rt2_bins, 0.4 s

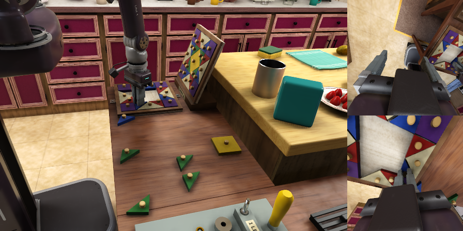R 367 -58 34, 1 -1 -100, 36 -93 1, 12. L 449 283 196, 1 0 -100, 0 -100 0, 94. Base. Camera 132 -820 502, 37 74 -55, 91 -42 5

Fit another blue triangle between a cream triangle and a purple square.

0 128 128 128 128 128 126 181 128 128 128 128 128 128 0 128 128 128
